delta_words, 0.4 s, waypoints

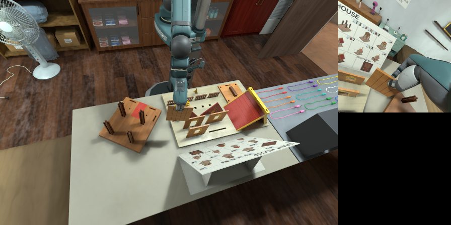R 88 521 362, 8 100 -1, -8 0 -100, 0, tips 15 36 124, 16 52 126, 6 45 62. Base. Camera 1588, 7 84 54, 100 -8 0

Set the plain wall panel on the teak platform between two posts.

R right 2 tipaway 0 open 1t501507498i502492497m500500500 B499500460
